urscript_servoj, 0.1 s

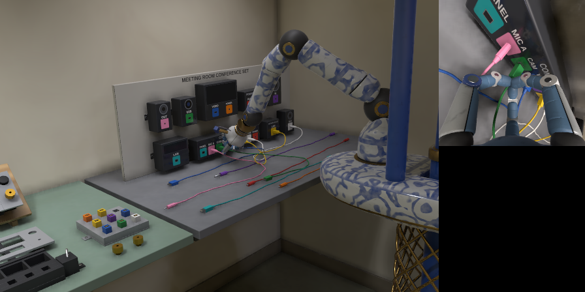R joints -27 49 -17 104 34 -18 51, 696 76 47, 75 -13 -65, 20 -89 41, 0, tips 0 -9 133, 5 3 131, -8 6 134. Torso joints 513. Base. Camera -556 1262 526, 71 -65 -26, -69 -73 -5
servoj([-0.4719, 0.8514, -0.3014, 1.8090, 0.5914, -0.3194, 0.8935])
rq_move(254)
set_thumb([0.000, -0.009, 0.133])
set_index([0.005, 0.003, 0.131])
set_middle([-0.008, 0.006, 0.134])
set_torso([0.513])
set_base([0.000, 0.000, 0.0000])

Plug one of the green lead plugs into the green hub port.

servoj([-0.4696, 0.8645, -0.3055, 1.7840, 0.5953, -0.3088, 0.8908])
rq_move(250)
set_thumb([0.000, 0.005, 0.122])
set_index([-0.010, -0.006, 0.118])
set_middle([0.010, -0.006, 0.117])
set_base([0.000, 0.000, 0.0001])
